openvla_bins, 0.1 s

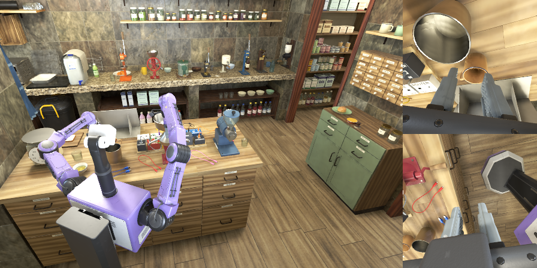R -195 3 1328, -6 85 52, 20 52 -83, 26. L -736 16 1680, 8 60 79, -96 -16 22, 38. Base. Camera 1128, 1 -85 -53

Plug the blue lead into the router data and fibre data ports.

128 128 128 128 128 128 72 128 128 128 128 128 128 102 128 128 131
